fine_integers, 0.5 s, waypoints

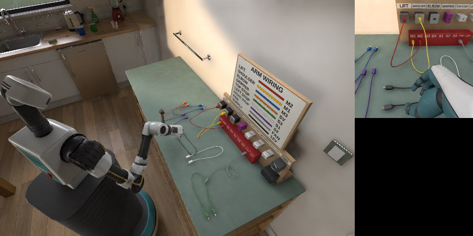R 496 -307 108, 43 33 -84, 49 -87 -9, 15, tips 15 26 124, 15 68 126, 6 44 74, -10 40 66, -21 40 59. Base. Camera -176 -718 1039, 60 35 -72, 45 -89 -6
49620,-30727,10781,-27293,-6758,-7662,1542,1457,2550,12442,1501,6784,12568,625,4402,7390,-997,4030,6583,-2114,3952,5937,0,0,0

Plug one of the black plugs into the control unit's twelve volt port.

56125,-31789,8376,-25403,-11110,-8242,1518,1472,2548,12440,1486,6787,12565,619,4403,7401,-1002,4030,6593,-2086,3949,5933,1,1,0
